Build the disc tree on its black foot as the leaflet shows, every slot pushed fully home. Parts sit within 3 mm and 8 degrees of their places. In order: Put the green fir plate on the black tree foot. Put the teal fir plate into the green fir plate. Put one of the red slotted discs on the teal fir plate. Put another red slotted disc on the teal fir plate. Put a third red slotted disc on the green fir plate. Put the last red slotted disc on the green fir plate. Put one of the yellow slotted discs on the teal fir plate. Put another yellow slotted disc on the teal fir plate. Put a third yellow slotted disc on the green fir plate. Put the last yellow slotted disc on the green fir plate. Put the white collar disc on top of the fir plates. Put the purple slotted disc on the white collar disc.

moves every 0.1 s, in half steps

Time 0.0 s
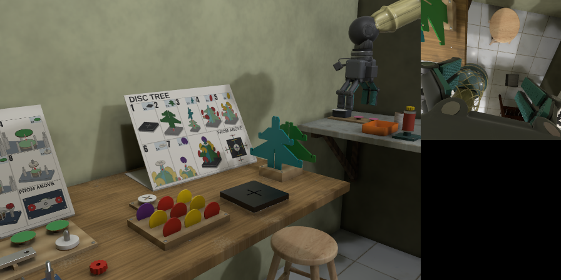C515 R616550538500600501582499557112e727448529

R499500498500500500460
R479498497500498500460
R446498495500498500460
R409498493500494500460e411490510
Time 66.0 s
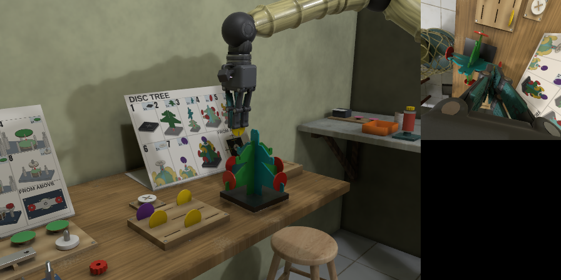C515 R519551486499600500437499578002e625465535

R503544505
hold
hold
hold
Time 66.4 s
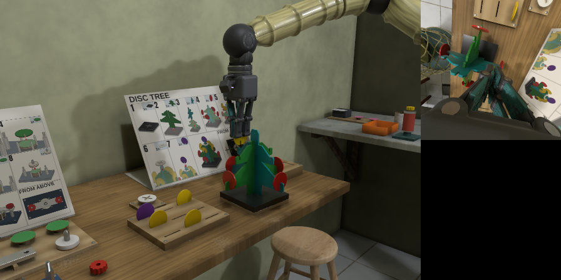C515 R519557487500600500437500578002e625467536

hold
R499502498
R498502497
hold
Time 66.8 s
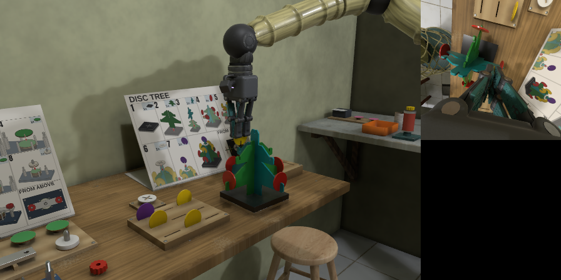C515 R519557487500600500437500578002e624467536

hold
hold
hold
R501500502
hold
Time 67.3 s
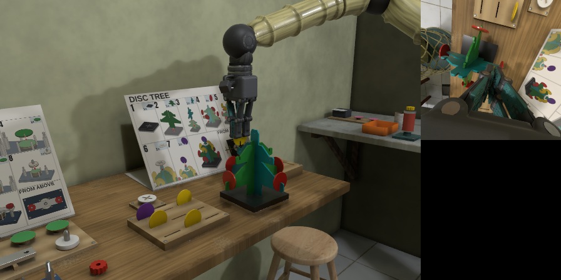C515 R519557487500600500437500578002e624467536

hold
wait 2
R499500498
R499504498
R499508498
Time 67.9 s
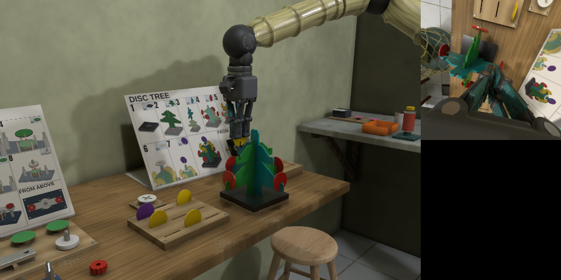C515 R519557487500600500437500578002e624467536

R499510498
R500510500
R500510500
R500512500e496508505
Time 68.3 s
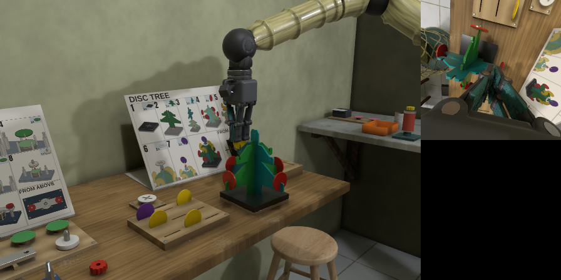C515 R519560487500600500437500578002e623468536

R500512500e496510505
R500510500e497506502
R502510499e498504501
R501510497e496504501
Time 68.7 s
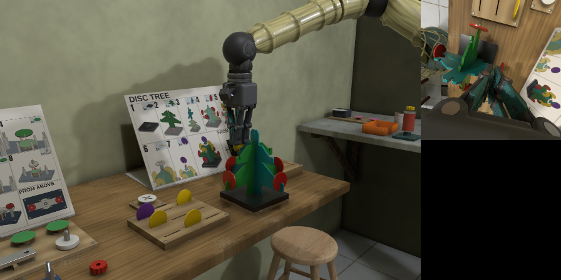C515 R519562487500600500437500578002e623469537

R500500500
R499500498
hold
hold
hold
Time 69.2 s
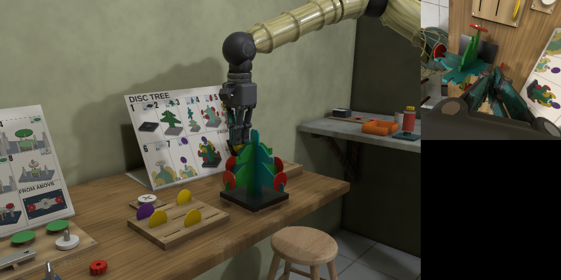C515 R518561487500600500437500578002e623469536

R500500500
hold
R502498499
R501496497
R499494498
hold
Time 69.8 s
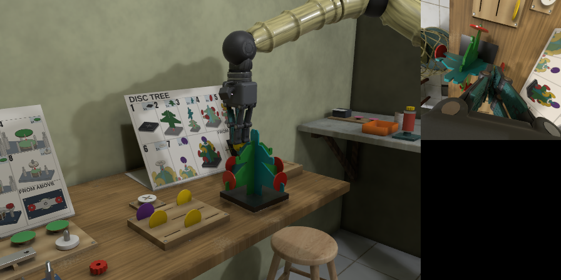C515 R518561486500600500437500578002e623469536

hold
R500500500
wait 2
R503500501
hold
R501498502
hold
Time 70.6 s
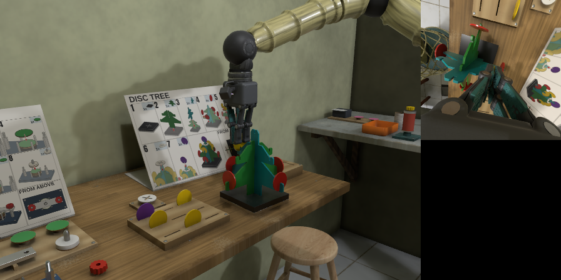C515 R519561487500600500437500578002e623469537

hold
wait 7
R502502499
R502506499
R502510499
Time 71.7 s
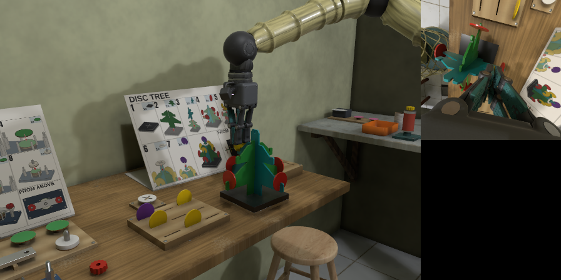C515 R519561487500600500437500578002e623469537

R499512498
R499512498
R500512500
R502510499
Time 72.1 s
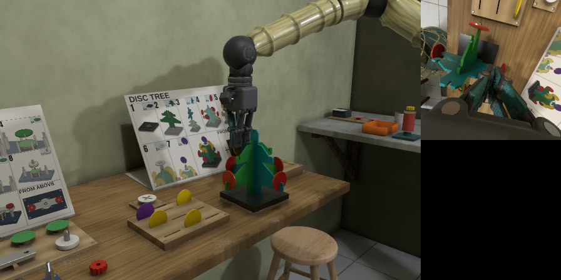C515 R519564487500600500437500578002e622470537

R500506500
hold
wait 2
R500500500
hold
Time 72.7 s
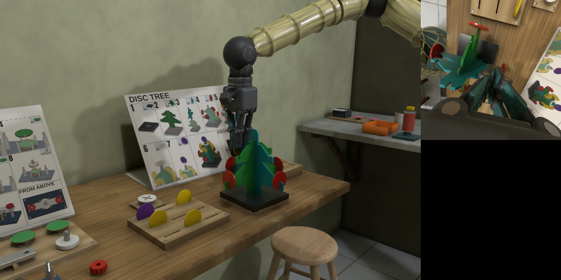C515 R519564487500600500437500578002e622470537

hold
hold
R499500498500500500516
hold
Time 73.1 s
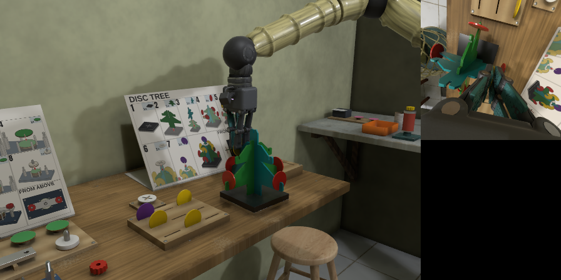C515 R519564487500600500437500578012e622470537

hold
hold
R502498499
R502474499
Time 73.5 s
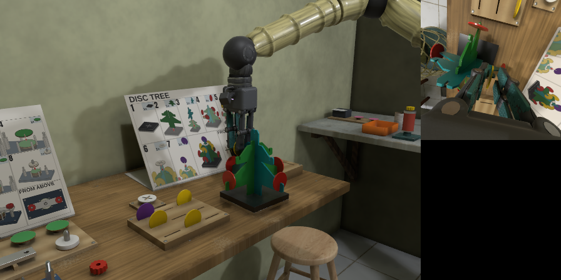C515 R519564487500600500437500578022e622470537

R501442497
R486424490e503476483
R467430479e484484475
R439480466502496499500e447504463
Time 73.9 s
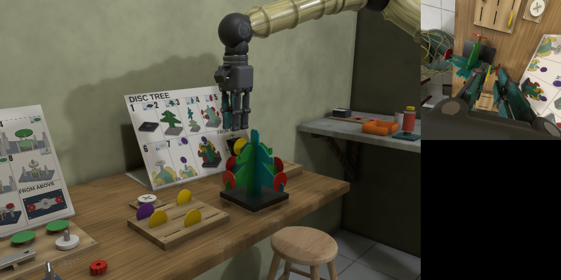C515 R514549484500600500437500578022e623465533

R416534452502494499500e414530453
R405568443500494500500e398548450
R402576442500494500500e400554446
R405574443499494503500e402558442
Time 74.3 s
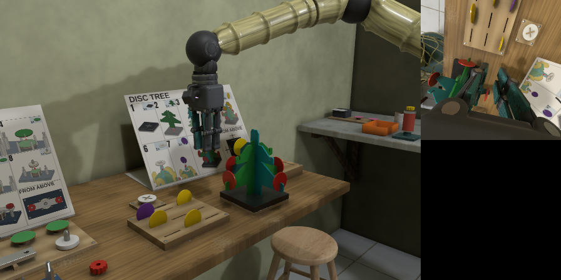C515 R494563472501600500434501575022e603474522

R408578443499496503500e410564442
R430594459501496502500e427566457
R461614477e451564480
R485604491e471552495
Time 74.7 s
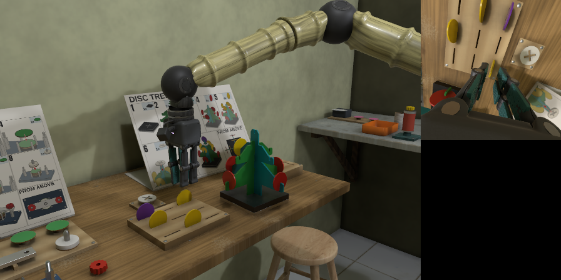C515 R482583465501600500432501573022e587488513

R498578497e482538502
R502544499
R502518499
hold
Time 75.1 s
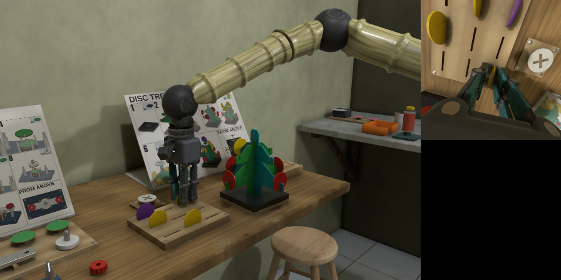C515 R482591464500600500432500573022e584493513

hold
R500500500500500500478
hold
hold
R500498500
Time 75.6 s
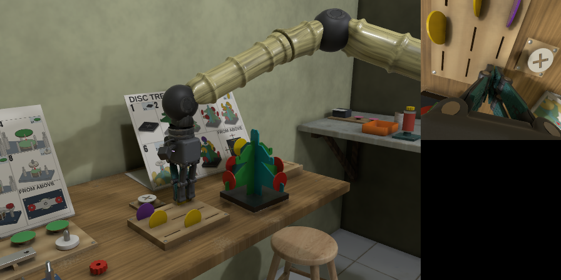C515 R482592464500600500432500573002e584493513

hold
hold
R500488500
R500458500
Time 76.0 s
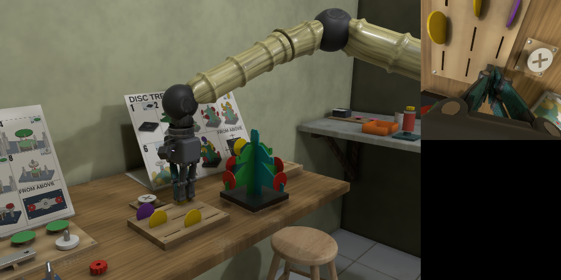C515 R482591464500600500432500573002e584492513

R502424499
R504394499e523454499
R513380498e533446503
R532382501500502500500e543438508
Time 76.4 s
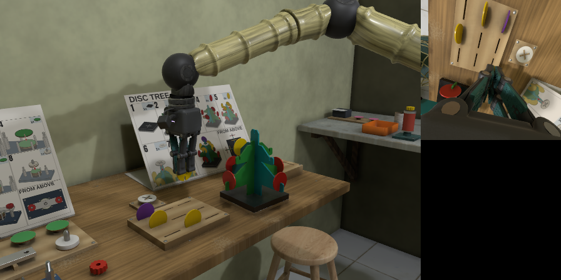C515 R483570464500600500432500573002e590482513

R555392500500504500500e556432516
R579408501499504498500
R601430501499504498500
R615452501499504498500e589442542
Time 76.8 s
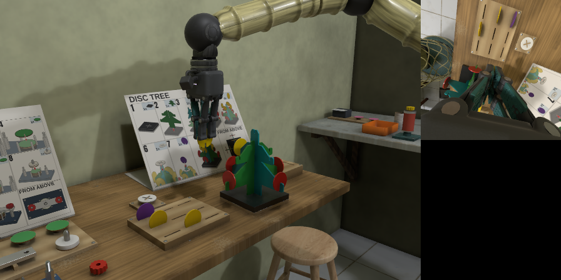C515 R499550465499600501434499575002e605467518

R623464501499504498500e592452545
R625472502498506497500e593458544
R621490502e587466538
R606524502501504497500e568482534
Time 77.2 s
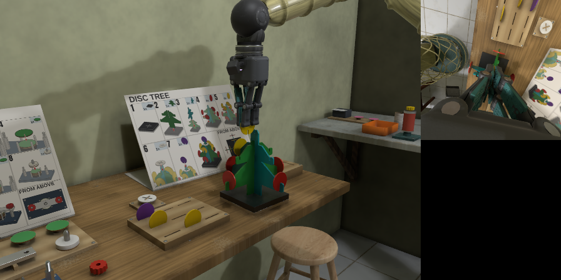C515 R525544465499600500437499577002e625457527

R579554501
R540564500
R512552500
R502528499499500498500
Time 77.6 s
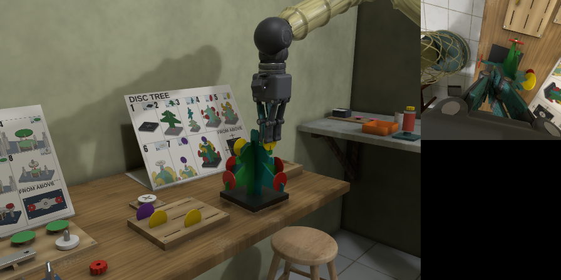C515 R536556466500600500437499578002e629458531

R502508499
hold
hold
hold
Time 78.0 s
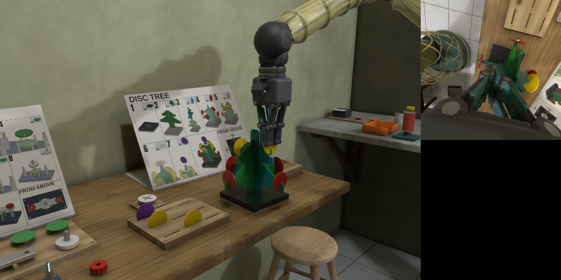C515 R536557466500600500438500578002e629458531

hold
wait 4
R499502498
R499506496
R501510497
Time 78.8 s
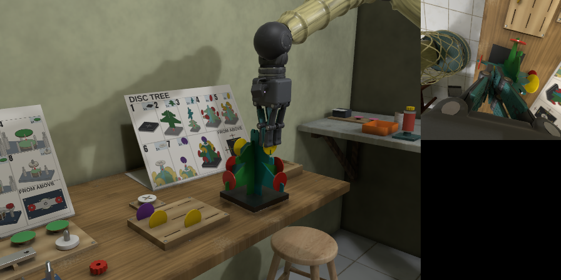C515 R536557465500600500437500578002e628458531

R500510500e496510505
R500510500
R500512500
R499512498
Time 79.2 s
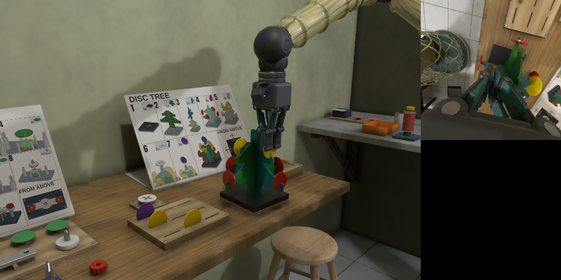C515 R536560465500600500437500578002e627459531

R501512497
R500512500
R501510502
R500510500
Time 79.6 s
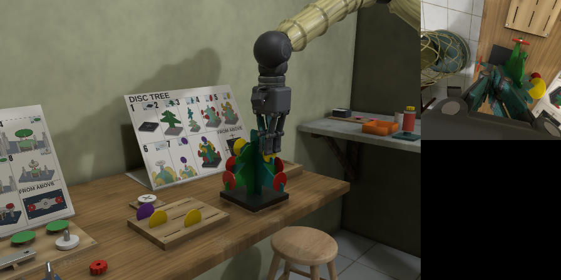C515 R536562465500600500437500578002e626460531

R502512499
R501512497
R499510498
hold
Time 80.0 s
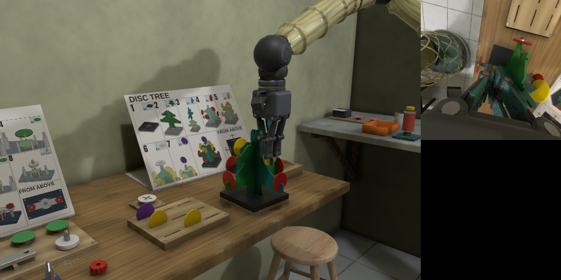C515 R536564465500600500437500578002e626461531

R500500500
hold
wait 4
R500500500500500500516
hold
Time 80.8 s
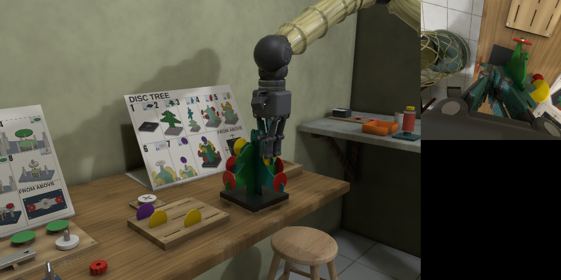C515 R536564465500600500437500578002e626460531

hold
hold
hold
hold
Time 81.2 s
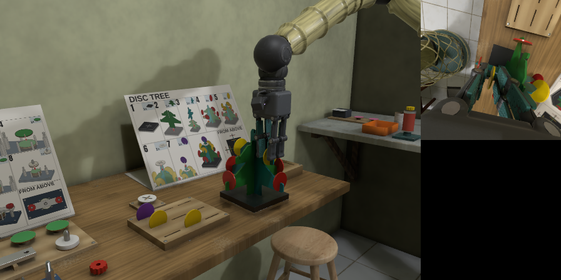C515 R536564465500600500437500578022e626460531

hold
R500480500
R500448500
R486424490e513478487
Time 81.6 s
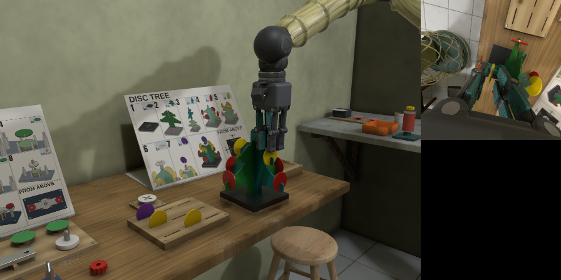C515 R536557465500600500438500578022e628458531

R464418478e491482475
R433452460500498500500e452494460
R409502445500496500500e414514446
R398538435500494500500e393534439
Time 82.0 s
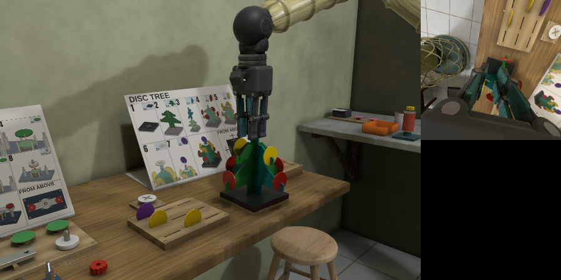C515 R521551456500600500436500577022e619457523

R395546435500494500500e394542436
R395546435500496500500e399546433
R395548435501496502500e402552430
R404562441501496502500
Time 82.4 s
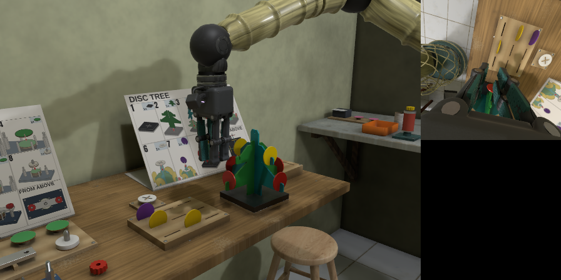C515 R499560442501600500433500575022e597468508

R419582450499496503500
R446604466e438564464
R474618481e454564485
R490608495e468552495
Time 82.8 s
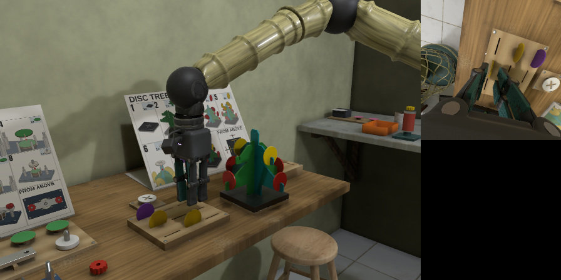C515 R489583436501600500432501574022e583481499

R499582498e480536499
R502550499e488522500
hold
R500504500
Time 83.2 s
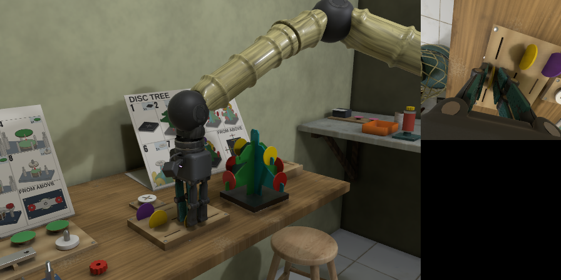C515 R489591435500600500432500574022e580487499

hold
R500500500500500500478
hold
hold
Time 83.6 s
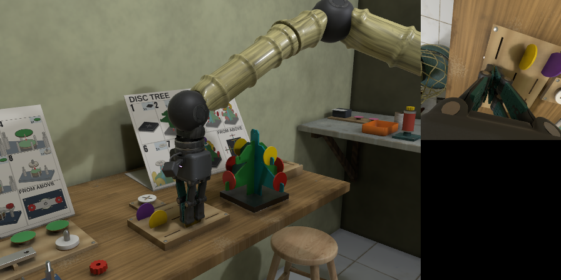C515 R489592435500600500432500574002e580487499

hold
hold
R500480500
R500448500
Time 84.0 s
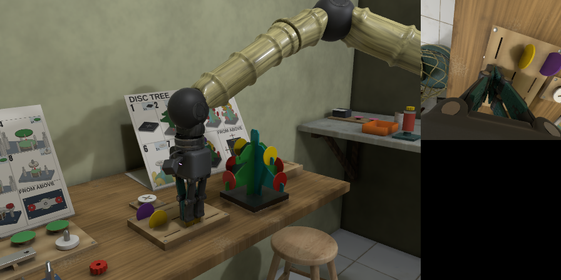C515 R489589435500600500432500573002e580486499

R501412502e523460502
R504388502e529452505
R510384512500518500500e535442503
R518392520501548497500e544430498
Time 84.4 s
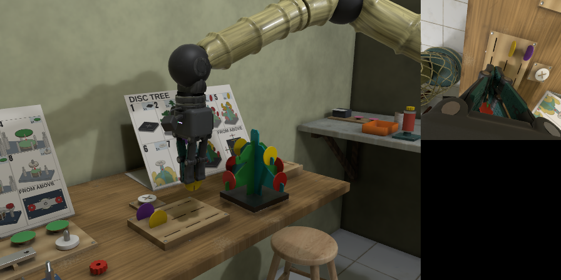C515 R490566437499600500440500580002e586475500

R526412529501566497500e548430497
R531430537500572500500e552432499
R537452542500574500500e554438503
R540462546499574498500e553444504
